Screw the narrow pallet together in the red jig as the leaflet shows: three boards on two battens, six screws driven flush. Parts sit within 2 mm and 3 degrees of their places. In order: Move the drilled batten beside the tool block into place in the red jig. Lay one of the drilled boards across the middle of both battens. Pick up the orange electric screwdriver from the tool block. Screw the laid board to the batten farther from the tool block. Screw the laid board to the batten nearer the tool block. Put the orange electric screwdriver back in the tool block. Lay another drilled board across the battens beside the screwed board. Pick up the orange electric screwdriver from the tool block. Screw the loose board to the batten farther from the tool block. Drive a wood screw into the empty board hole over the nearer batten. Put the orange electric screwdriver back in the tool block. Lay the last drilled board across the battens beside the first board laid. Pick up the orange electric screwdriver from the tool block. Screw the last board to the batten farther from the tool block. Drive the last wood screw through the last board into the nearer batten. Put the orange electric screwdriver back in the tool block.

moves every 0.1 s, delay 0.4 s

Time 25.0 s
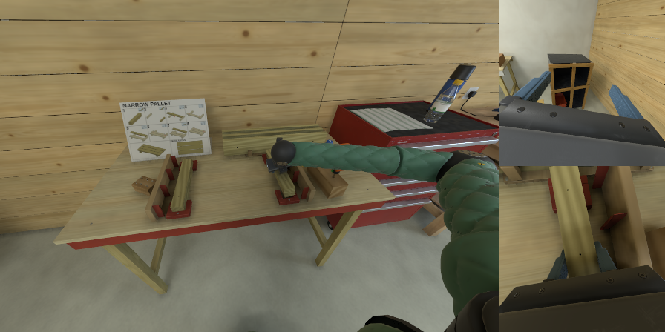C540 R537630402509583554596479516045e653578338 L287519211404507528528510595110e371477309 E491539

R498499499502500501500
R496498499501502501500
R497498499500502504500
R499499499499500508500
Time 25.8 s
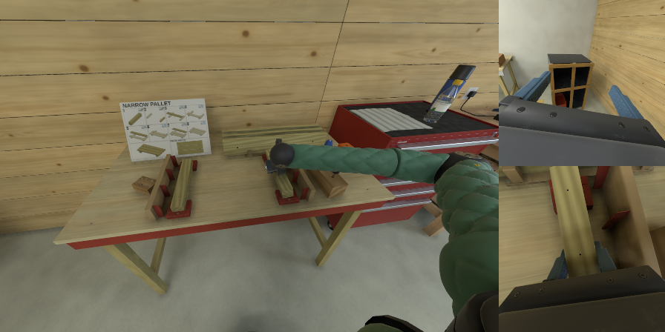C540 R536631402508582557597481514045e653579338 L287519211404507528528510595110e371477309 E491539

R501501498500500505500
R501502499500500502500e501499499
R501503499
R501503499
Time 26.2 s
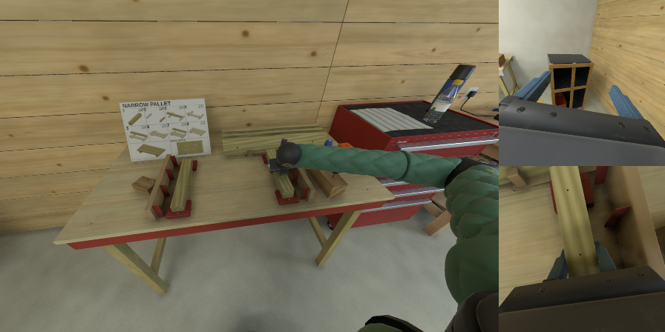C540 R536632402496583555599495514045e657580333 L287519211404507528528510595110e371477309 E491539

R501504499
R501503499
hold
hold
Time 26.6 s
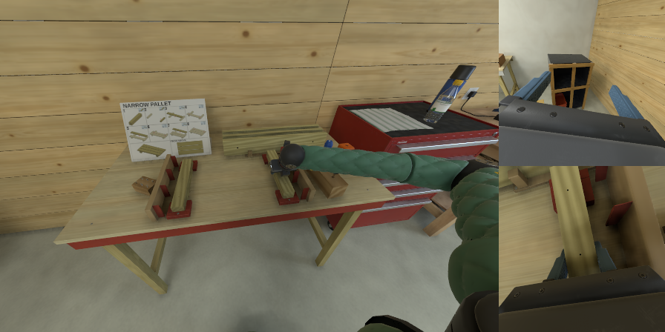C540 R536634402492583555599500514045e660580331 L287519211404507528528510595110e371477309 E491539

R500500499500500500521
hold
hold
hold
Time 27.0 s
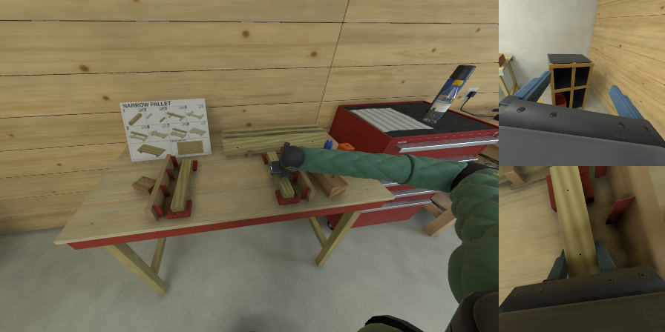C540 R536636402492583555599500514045e660581331 L287519211404507528528510595110e371477309 E491539

hold
hold
R501477499 L503476505500495506497
R502456499 L506454512500491512494
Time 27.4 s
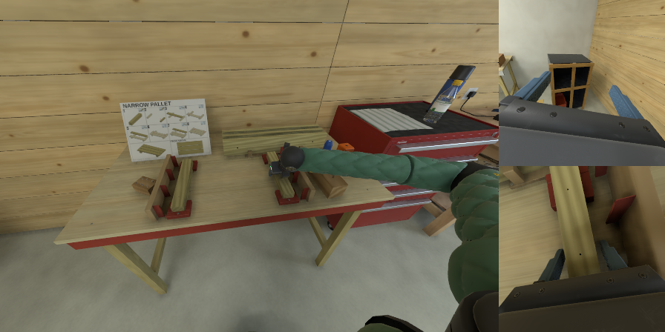C540 R536636402492583555599500514066e660581331 L287519211404507528528510595110e371477309 E491539

R507450501501498498503e503479502 L510444516500489514500
R514454501501496496508e508478497 L511444516500489514497
R525459501502492494500e514479487 L510445515500489515500
R534461502503489492506e521479478 L509445515500488515497
R538464503503487490500e522480475 L509447515500488515500
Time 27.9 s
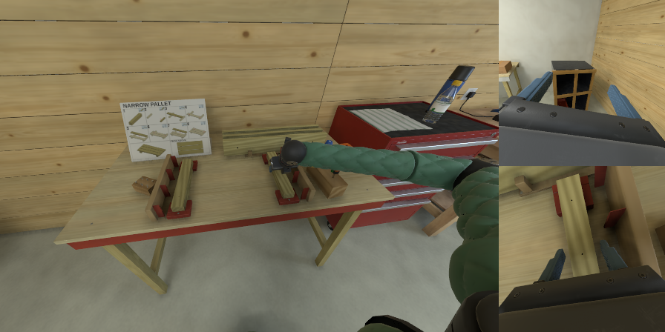C540 R537627402492583555599500514066e661578331 L288510214402499521521512597104e379477315 E491539

R539466503503487490506e522481473 L510447516500488515496
R540465503503487489500 L510447517501487516500
R539466503503487489506 L511450517501488515497
R539465504503487489500 L512451518500488515500
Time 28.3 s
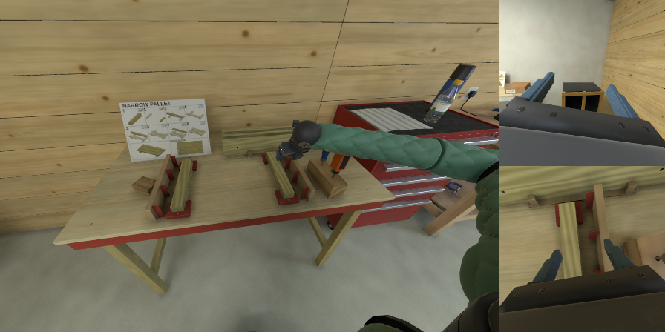C540 R546609402493582557596490525080e667568324 L292486221403478505502515599098e396483329 E491539

R539465503504487490506 L513453518500487516497
R539465503504487490500 L513455518501487516500
R540465503503487489506 L514456519501488516496
R538465503503487489500 L516459519501488515500
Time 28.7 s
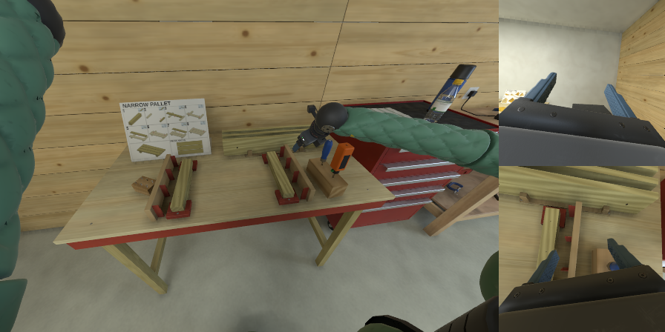C540 R563595404495581559587474543092e676560311 L296464228410458488482512598091e408496340 E491539

R538466503503487489504 L517461520501487515497
R533470503503489491500 L518464520501487516500
R527475502503491493500 L519467521501487516497
R520480501502493494500 L520470523502487516500
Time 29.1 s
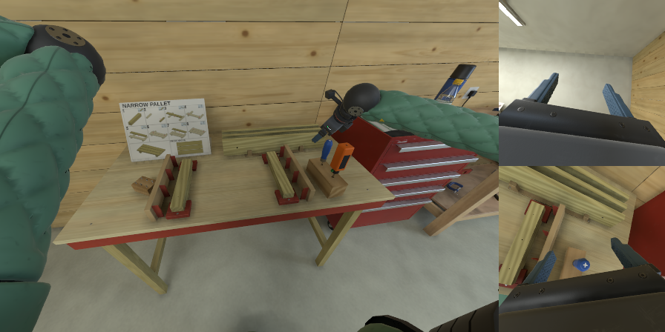C540 R580581406495578562572460557104e683556298 L303444236425439473462505593084e409515349 E491539

R514485500501495496500 L522472523502488515497
R507492500 L523475523501488515500
L525477523502487516496
L526481525502487516500
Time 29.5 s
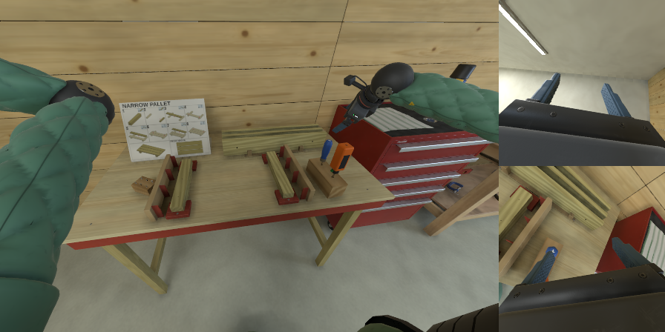C540 R595569407495576564555449566108e687553288 L311429246446426460446493584078e398539351 E491539

L526484526502488515497
L529487526502488515500
L531489527502487516497e453526459
L531493527502487516500e458518461
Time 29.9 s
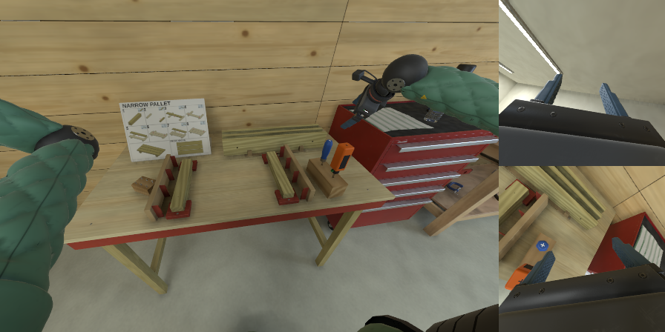C540 R599565408495576565550446568108e688553285 L322418256472418450435477573071e377564343 E491539

L532496528503488516496e463512464
L533500530503488515500
L534501531503487515497
L535505531503487516500
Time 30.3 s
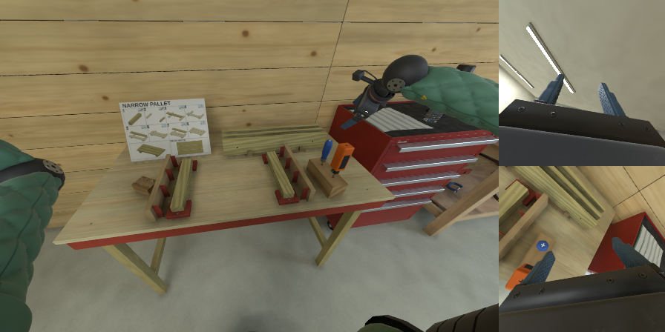C540 R599565408495576565550446568108e689553285 L335413268499417444431460560065e356577327 E491539

L535507530503488516496
L536509531503488515500
L538512532504488515497
L539515533504487516500
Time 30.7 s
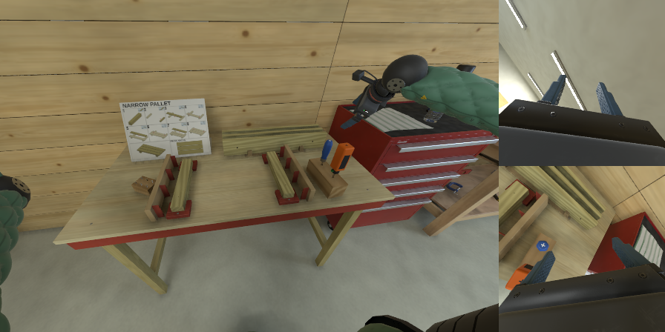C540 R599565408495576565550446568108e689553285 L349412282527423443432443546058e343579314 E491539

L538516533503487516497
L538517533503488515500e494490494
L539519534504488515496e497490498
L539521534504488515500e496489497
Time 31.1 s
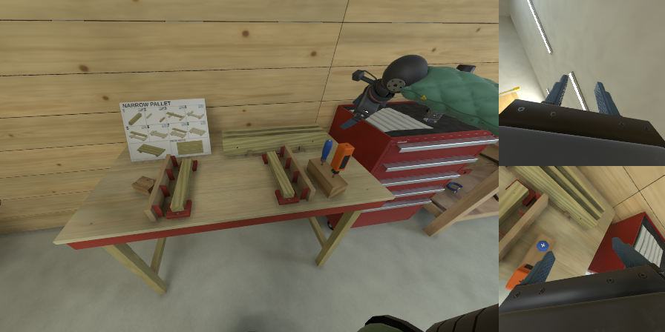C540 R599565408495576565550446568108e689553285 L365417296552434446440426531051e336576307 E491539

L539523535504487516497e496488497
L539522534504488515500e497488498
L538522533504488514500e498488499
R500498498 L532520529503489513500e499490500
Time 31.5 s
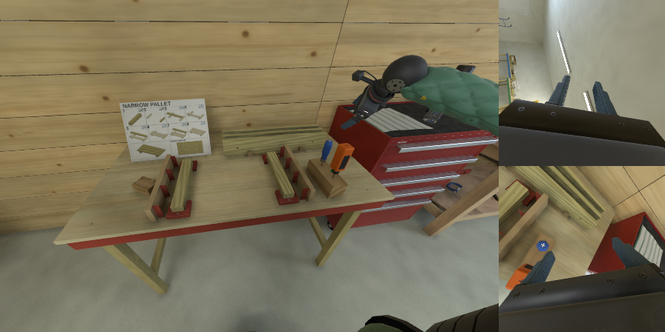C540 R599565408495576565550446567108e689553285 L382425311574451453454413518044e333572303 E491539

L526517524502491511497
L520513518502493508500
L514507512502495505500
L507503505501497503500
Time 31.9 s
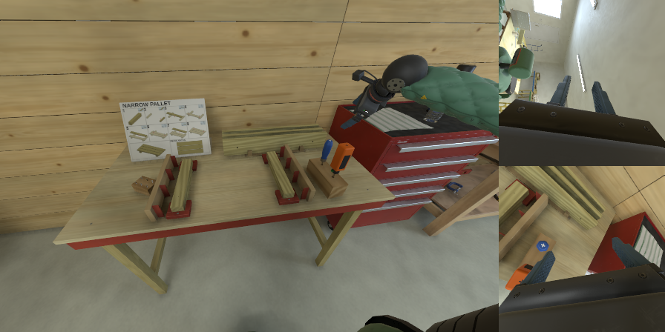C540 R599565408495576565550446568108e689553285 L398436327589471464472404507041e331567302 E491539

hold
L498499498
hold
hold
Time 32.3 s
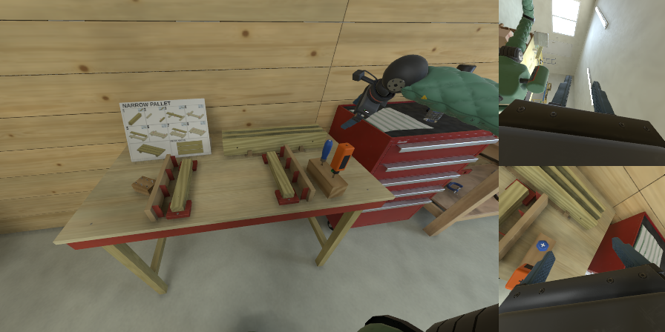C540 R599565408495576565550446568108e689553285 L408442336595483473483401502038e331564302 E491539

hold
L499498497
R498498499
L498498497
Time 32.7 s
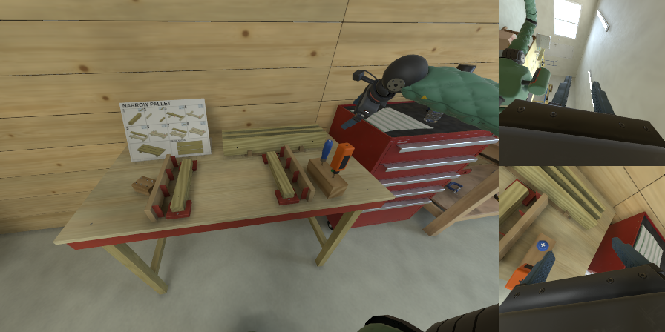C540 R599565408495576565550446568108e689553285 L408442336595485474484401502038e331563302 E491539

hold
hold
hold
L500499498
L503501503501499500500
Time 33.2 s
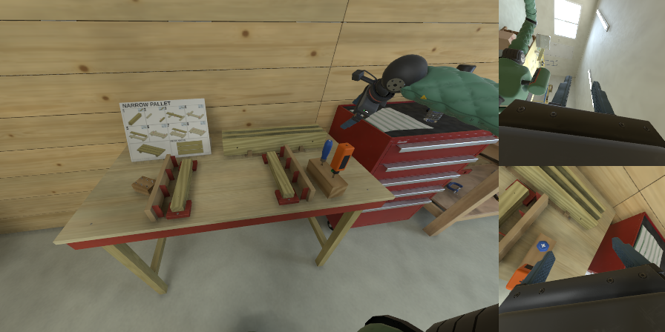C540 R599565408495576565550446568108e689553285 L408442336595485474484401502038e330563302 E491539

L508504513502498500500
L515509527504497500500e509502512
R500499499 L524514540505496501500e512500516
L533521550507495501500e516499521
L542528559509494502500e520500525
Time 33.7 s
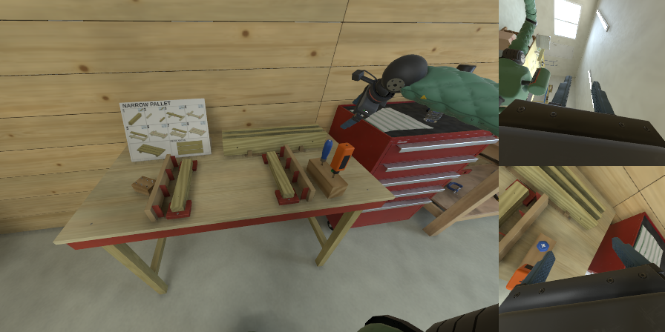C540 R599565408495576565550446568108e689553285 L409442337595485474484401501038e331563302 E491539

L549535566511493504500e523500527
L557544571513493506500e527499530
L564554574515493507500e529500530
L570562573517493509500e531499530
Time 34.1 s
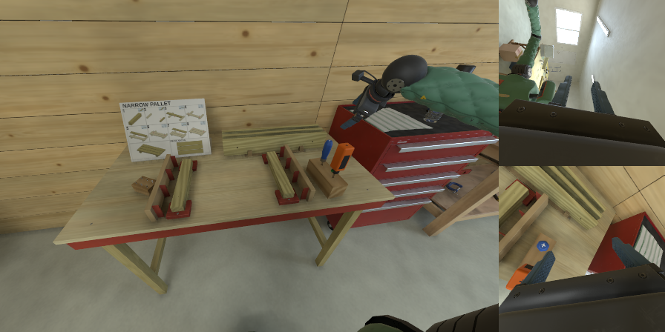C540 R599565408495576565550446568108e689553285 L419449353597487478485401493038e335563308 E491539

L575573572519494512500e535498532
L576580567521495515500e537496532
Re498499505 L576588562523497517500e539497531
L571591554524500518500e540496529
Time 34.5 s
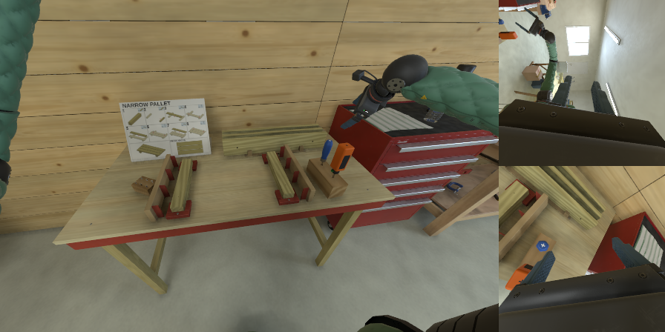C540 R599565408495576565550446568108e689553285 L443468384599498486494404474038e346562319 E491539

R498496498501500499500 L569597548525502520500e543496529
L560596540525504521500e542497526
Re498503506 L553594534525507522500e542495524
R499497498 L544589529524509522500e541493522
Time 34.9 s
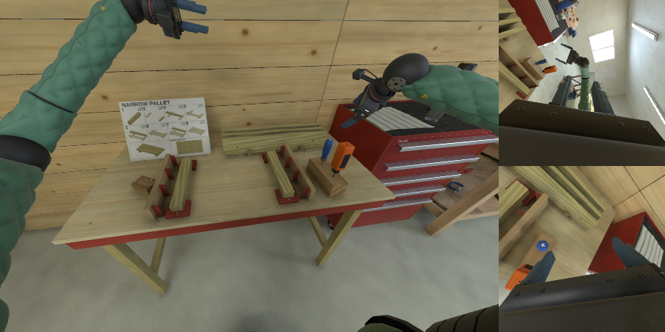C540 R599565407495576564550446568108e688552284 L475501413598521494514417447038e360560332 E491539

L534580523522510520500e538495519
Re499502506 L527571518520510519500e535496516
L520564514518510518500e533497514
L514553511516510515500e529497512
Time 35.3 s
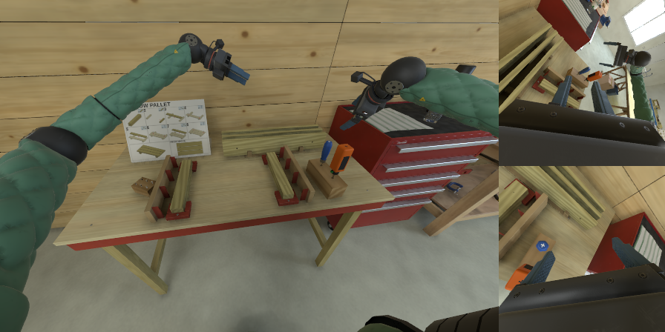C540 R598566407495576565550446567108e688552284 L503544431587550499529448419038e376559342 E491539

L510542508513509513500
L506530506509507510500
L503518504506505507500
L500508501
